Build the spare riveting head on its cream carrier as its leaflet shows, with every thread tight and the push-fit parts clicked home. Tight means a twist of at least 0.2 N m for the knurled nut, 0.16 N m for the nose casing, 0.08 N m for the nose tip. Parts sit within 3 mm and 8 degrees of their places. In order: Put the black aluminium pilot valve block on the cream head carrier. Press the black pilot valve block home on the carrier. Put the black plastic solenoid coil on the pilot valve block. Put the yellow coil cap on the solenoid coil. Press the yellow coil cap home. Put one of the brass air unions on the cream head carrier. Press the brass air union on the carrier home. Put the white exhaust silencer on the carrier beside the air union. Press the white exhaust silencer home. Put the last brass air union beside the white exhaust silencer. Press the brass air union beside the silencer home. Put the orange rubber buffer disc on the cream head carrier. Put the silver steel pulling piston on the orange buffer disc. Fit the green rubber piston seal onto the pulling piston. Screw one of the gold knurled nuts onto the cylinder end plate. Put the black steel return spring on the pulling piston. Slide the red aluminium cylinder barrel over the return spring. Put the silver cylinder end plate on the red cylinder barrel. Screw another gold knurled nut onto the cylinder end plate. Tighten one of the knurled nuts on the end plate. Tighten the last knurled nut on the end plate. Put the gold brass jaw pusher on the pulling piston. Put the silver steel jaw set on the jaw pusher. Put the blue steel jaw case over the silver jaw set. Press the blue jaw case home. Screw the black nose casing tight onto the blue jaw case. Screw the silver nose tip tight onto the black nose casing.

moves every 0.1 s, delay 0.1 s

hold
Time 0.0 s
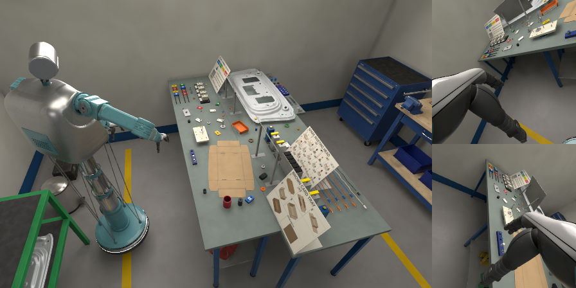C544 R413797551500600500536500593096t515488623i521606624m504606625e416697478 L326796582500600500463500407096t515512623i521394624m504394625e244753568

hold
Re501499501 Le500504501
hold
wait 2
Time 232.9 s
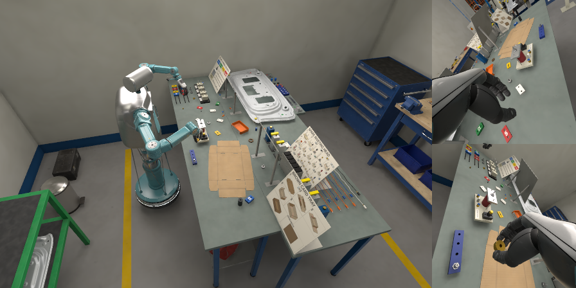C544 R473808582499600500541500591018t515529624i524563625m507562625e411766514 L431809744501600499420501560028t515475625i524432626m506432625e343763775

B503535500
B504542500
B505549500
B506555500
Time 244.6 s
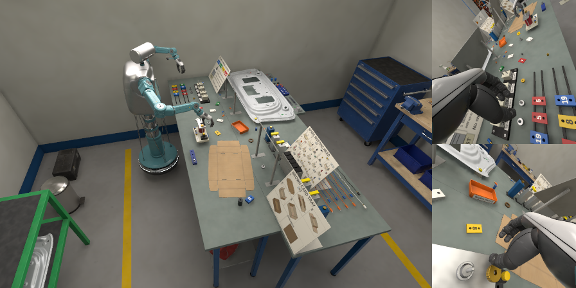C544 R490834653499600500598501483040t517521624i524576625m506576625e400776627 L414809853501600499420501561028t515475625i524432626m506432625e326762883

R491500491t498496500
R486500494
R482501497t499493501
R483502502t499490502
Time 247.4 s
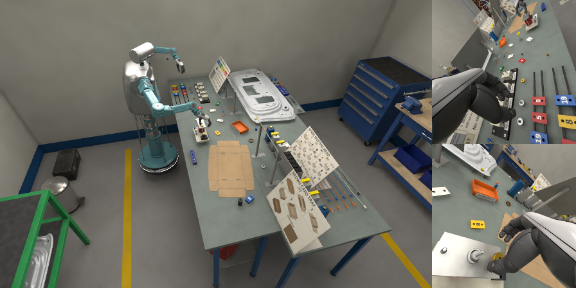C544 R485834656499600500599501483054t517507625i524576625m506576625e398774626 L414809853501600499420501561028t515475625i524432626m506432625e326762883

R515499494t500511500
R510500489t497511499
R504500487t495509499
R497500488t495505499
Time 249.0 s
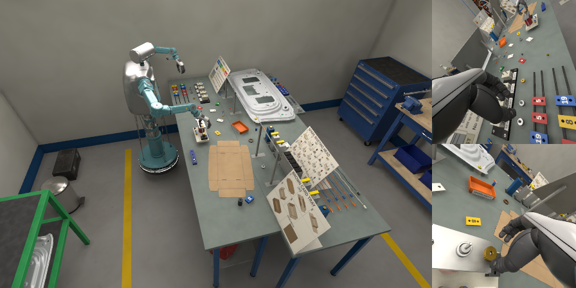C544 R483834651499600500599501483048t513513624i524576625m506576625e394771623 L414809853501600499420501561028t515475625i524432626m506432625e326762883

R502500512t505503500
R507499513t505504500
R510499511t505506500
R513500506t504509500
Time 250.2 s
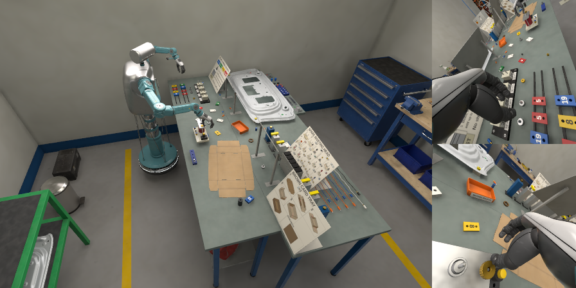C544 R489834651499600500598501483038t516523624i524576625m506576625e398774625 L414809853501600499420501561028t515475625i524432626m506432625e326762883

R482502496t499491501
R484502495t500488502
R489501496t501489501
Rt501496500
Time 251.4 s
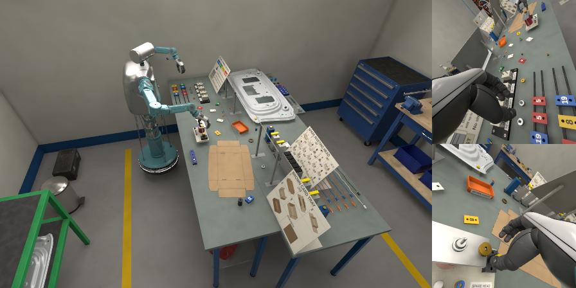C544 R482829648499600500598501483044t515517625i524576625m506576625e392769622 L414809853501600499420501561028t515475625i524432626m506432625e326762883

R498471510500498500500t500503500i500498500m500499500
R496476519500496500500t500508499i499496500m500497500
R494488532500493500500t500501500i500499500m501500500
R492498542500491500500t500506499i500496500m500497500
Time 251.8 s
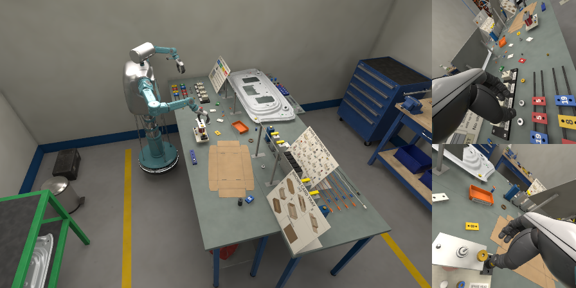C544 R480820656500600500599500489035t515523624i524572625m506574625e392767622 L414809853501600499420501561028t515475625i524432626m506432625e326762883

R490507550500490500500t500499500i500499500m500498500
R490511553500489500500
R489513555500488501500i500501500
R489513555501488501500e520515514
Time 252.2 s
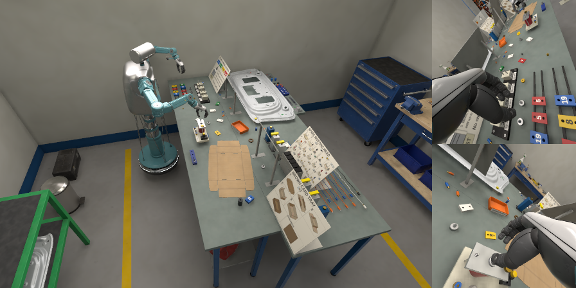C544 R476824677499600499600501504034t515522624i524571625m506572625e398773626 L414809853501600499420501561028t515475625i524432626m506432625e327762883

R489513555501488500500
R489513555500488500500
R488513555500489500500
R488513555500489500500
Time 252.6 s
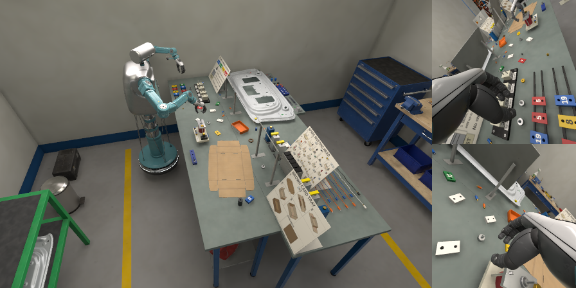C544 R471829700499600499598501521035t515522624i524572625m506572625e407781634 L414809853501600499420501561028t515475625i524432626m506432625e327763883

R489513555501488500500
R489513555501488500500e522518531
R489513555500488500500e521517533
R489513555500489500500e520517535
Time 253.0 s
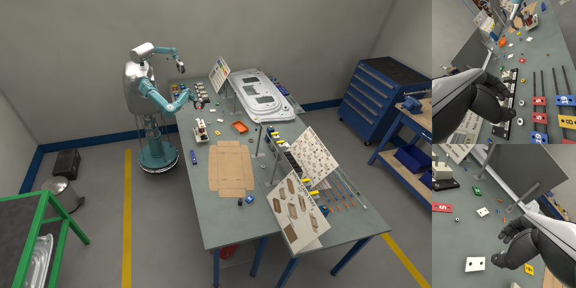C544 R467835724499600499593501537035t515522624i524572625m506572625e417789646 L414809853501600499420501561028t515475625i524432626m506432625e327762883

R489513555501489500500
R489513555501488500500
R489512555500488500500
R488512555500488500500
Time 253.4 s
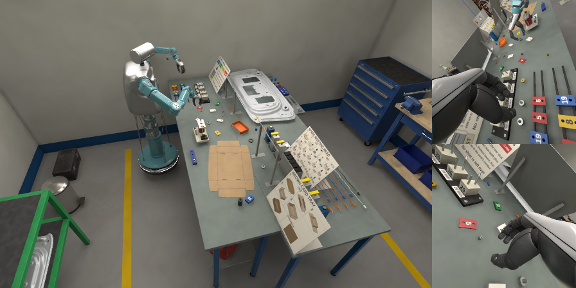C544 R462840747499600500585501552035t515522624i524572625m506572625e423796663 L414809853501600499420501561028t515475625i524432626m506432625e326763883

R488513555500488500500
R489513555501489500500e507507543
R489513555501489500500e506505544
R489512554501488499500e503505545
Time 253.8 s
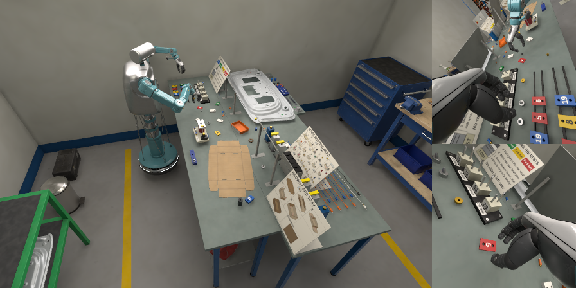C544 R457845770499600499575501566035t515522624i524572625m506572625e427800682 L414809853501600499420501561028t515475625i524432626m506432625e327762883

R489513554501488499500e500505546
R489512555501489500500e497502548
R488512555500489500500e495500549
R489512553500489500500e492499549
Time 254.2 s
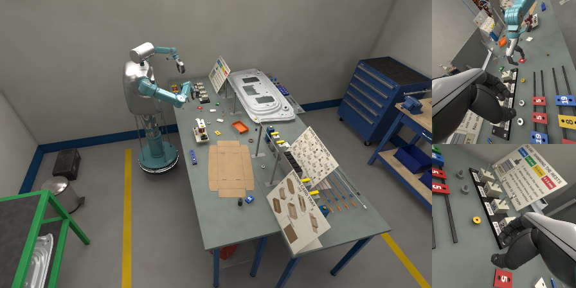C544 R452851793499600499563501578035t515522624i524572625m506572625e426801702 L414809853501600499420501561028t515475625i524432626m506432625e327762883

R491511548501490499500e490497544
R492509540501491500500e492492538
R494506528501494500500e496488527
R497504518501496500500e499489517
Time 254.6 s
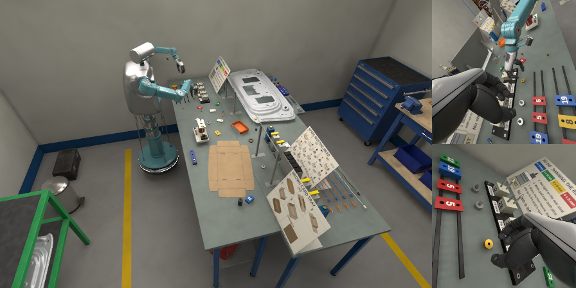C544 R449855810499600499552501585035t515522624i524572625m506572625e423798719 L414809853501600499420501561028t515475625i524432626m506432625e327763883

R499502508e500493508
hold
hold
hold
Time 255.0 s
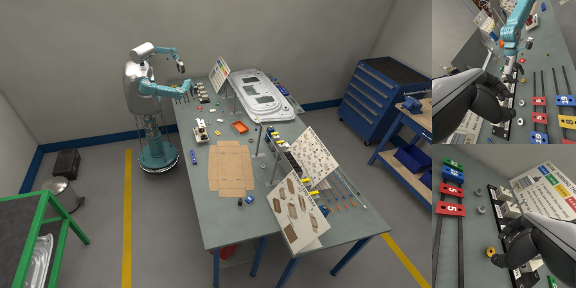C544 R448855812499600500551501586035t515522624i524572625m506572625e423796721 L414809853501600499420501561028t515475625i524432626m506432625e326762883

R500501500
R500506500
R501512500
R501520499
R500524499t500502500i500497500m500498500
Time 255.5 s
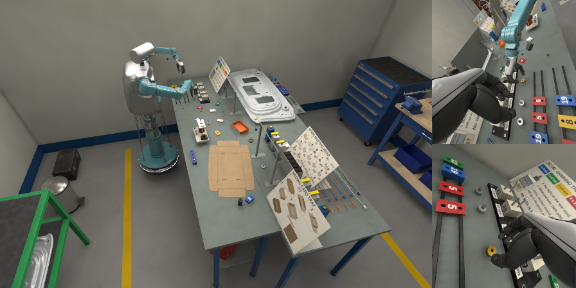C544 R449859812499600500551501586035t515522624i524572625m506572625e421798722 L414809853501600499420501561028t515475625i524432626m506432625e326762883

R500521500t500505500i500495500m500492500
R500514500i500495500m500496500
R500507500t500504500i500495500m500496500
Rt500504500i500495500m500496500
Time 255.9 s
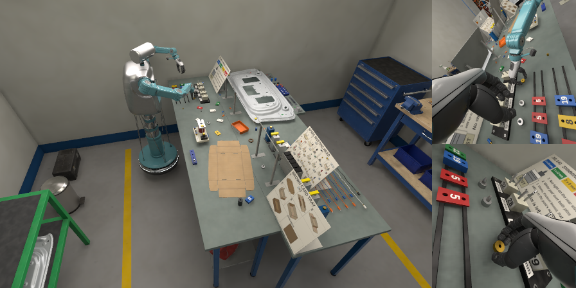C544 R449866812499600500551501586025t515526624i524567626m506566625e419800723 L414809853501600499420501561028t515475625i524432626m506432625e326762883

hold
Rt500504500
Rt500503499m500500499
Rt500506498i499496499m500499499
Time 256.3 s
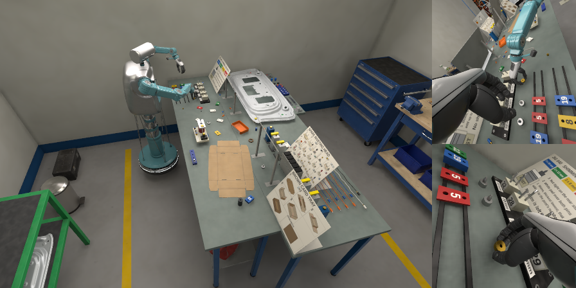C544 R449866812499600500551501586020t515529625i524564626m506563625e419800723 L414809853501600499420501561028t515475625i524432626m506432625e326762883

Rt501509497i499494498m500497498
R500498500t501508498m500497499
R500493500t501508498i499493498m500496499
R501485498
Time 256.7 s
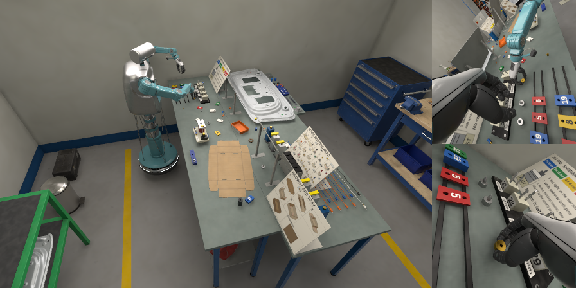C544 R449866812499600500551501586018t515530624i524563625m506562624e419800723 L414809853501600499420501561028t515475625i524432626m506432625e326762883

R501478494t501507499i499494499m500497500
R503475485500499500500t501505499i499495499m500498500
R505475475500498500500t501506499
R507478464500498500500e519491460
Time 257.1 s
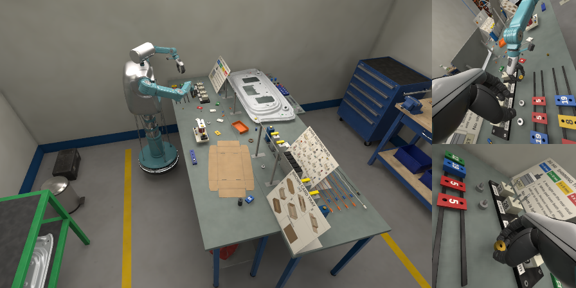C544 R449857808499600500550500586018t515529624i524563626m506562625e425798714 L414809853501600499420501561028t515475625i524432626m506432625e326762883

R508482455500497500500t501508498m500498499e518491452
R509486448499497500500t501509498i499494498e513492447
R509487445499497501500m500497499e508492446
R510487445500497501500t501511498i499493498m500496499e505490446
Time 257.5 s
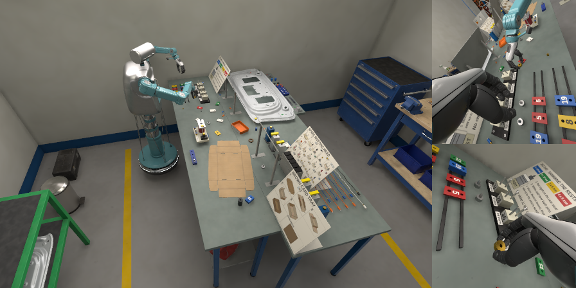C544 R453850789500600500547500588018t515530624i524563626m506562625e430794693 L414809853501600499420501561028t515475625i524432626m506432625e326762883

R510488446500497501500e501489447
R510488446500497501500e498488449
R509488445499497500500t501509498m500497499e494486451
R509488445499497500500t501506498i499495499m500498499e491485452
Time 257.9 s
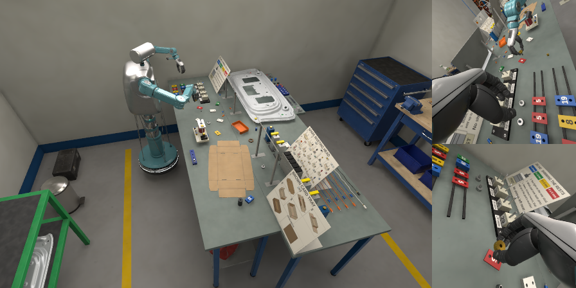C544 R457844763500600500543500590017t515530625i524563626m507562625e430789671 L414809853501600499420501561028t515475625i524432626m506432625e326763883

R510487445500497501500t501505499e488484454
R510488445500497501500t501504499i500496499m500499500e485484456
R510488446500497500500t501503499
R510488446500497500500i500497499m499500500
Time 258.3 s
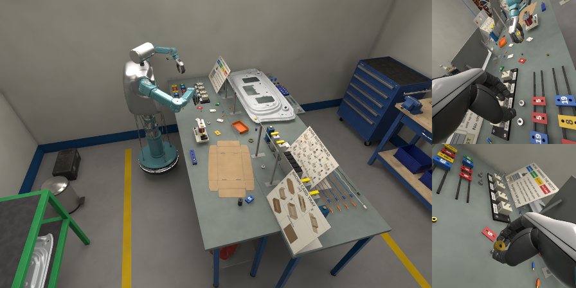C544 R461839743500600500540500592018t515529625i524563626m507562625e423783652 L414809853501600499420501561028t515475625i524432626m506432625e326762883

R510487446500497501500t500503499
R510487446499497501500t500505499m500500499
R510488446499497500500t501508498i499495499m500497499
R509488446500497500500t501511497i499494498m500496498
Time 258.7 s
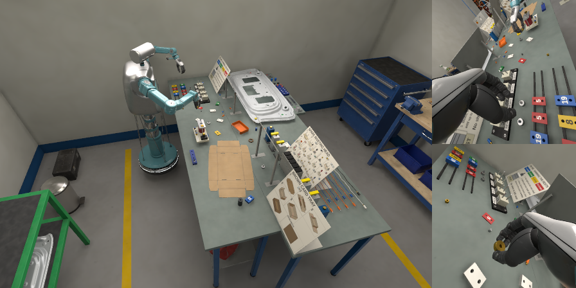C544 R465834720500600500536500593019t515529624i524563626m506562625e414777639 L414809853501600499420501561028t515475625i524432626m506432625e326762883

R509488446500497501500t502511497i498493498
R510488446500497501500
R510488446499497500500m500497499
R509490448499497500500t501508499i499494499m500498500
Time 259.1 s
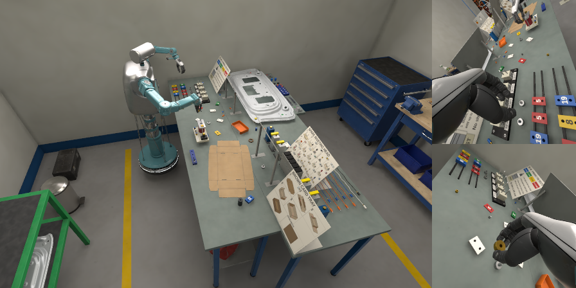C544 R469829697499600500532500595017t516530624i524563626m506561624e406773631 L414809853501600499420501561028t515475625i524432626m506432625e326762883

R508494453500497500500
R507500463500498500500t501508498i499494498
R505505474499498500500t501506498i499495498m500499499
R503508484t500505499
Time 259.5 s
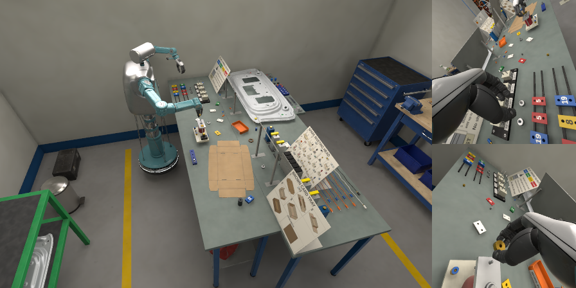C544 R472827679499600500528500596018t516529625i524563626m506561625e403772628 L414809853501600499420501561028t515475625i524432626m506432625e326762883

R501509493t500504499i500496499e500498500
R500507498t501506499i500495499m500499500
Rt501507498
R500501500
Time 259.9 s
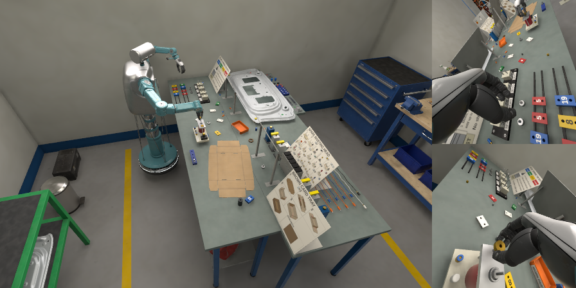C544 R472830676499600500527501596018t515529625i524562626m506562625e403772629 L414809853501600499420501561028t515475625i524432626m506432625e326762883

Rt501506499
Rt501505499
hold
R501500500502500500500t501505499i499496499m500499500
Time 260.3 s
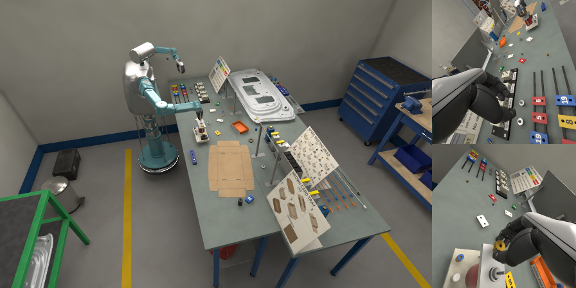C544 R472830676499600499527501596018t515529624i525563626m506562625e403772629 L414809853501600499420501561028t515475625i524432626m506432625e326762883

R502501500503500500500
R502502499504500501500
R502503499504500501500
R501507500t501504499
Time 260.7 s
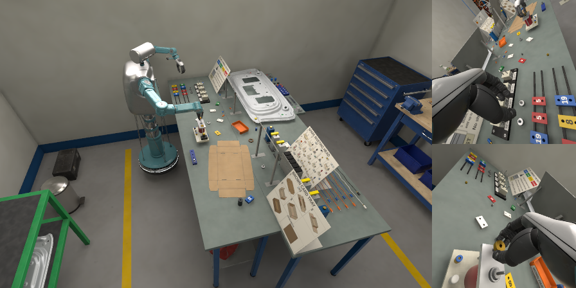C544 R473831676498600505527496596018t515529624i524563626m506562625e404773629 L414809853501600499420501561028t515475625i524432626m506432625e326762883

R500510500t501503499m501500500
R500507500i499497499
hold
Rt500505499i499496498m500499499
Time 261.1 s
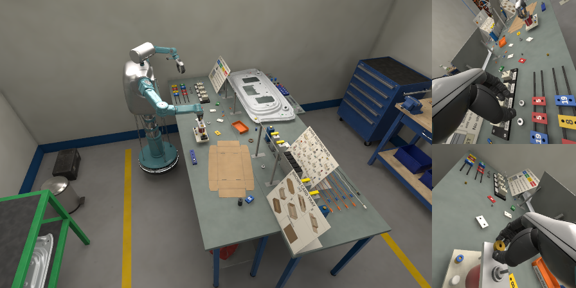C544 R473834676498600505527495596018t516529624i524563626m507562625e404774629 L414809853501600499420501561028t515475625i524432626m506432625e326762883

Rt501507499i499495498m499498499
Rt501508498i499494498m499497499
R500500500500510500500t501512497i499492498m500496499
R500500500500528500500
R500500499500540500500m500497499
R499500500500540499500t501510498i498493498
